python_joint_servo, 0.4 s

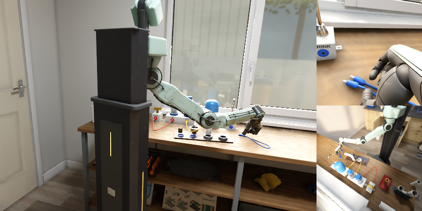R joints 42 50 50 34 -73 -16, 739 -387 32, 13 39 -91, 94 -33 0, 12, tips 22 34 129, 23 78 131, 8 53 90, -13 49 80. Torso joints 506. Base. Camera -767 -609 542, 82 53 -23, 55 -84 4
arm.servo_j([0.728, 0.875, 0.878, 0.587, -1.274, -0.282])
arm.gripper.move(0.012)
arm.move_thumb(0.022, 0.034, 0.129)
arm.move_index(0.023, 0.078, 0.131)
arm.move_middle(0.008, 0.053, 0.090)
arm.move_ring(-0.013, 0.049, 0.080)
torso.move(0.506)
base.move(0.000, 0.000, 0.000)

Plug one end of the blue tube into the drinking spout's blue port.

arm.servo_j([0.699, 0.753, 1.090, 0.522, -1.211, -0.289])
arm.gripper.move(0.007)
arm.move_thumb(0.022, 0.038, 0.129)
arm.move_index(0.024, 0.074, 0.131)
arm.move_ring(-0.014, 0.048, 0.079)
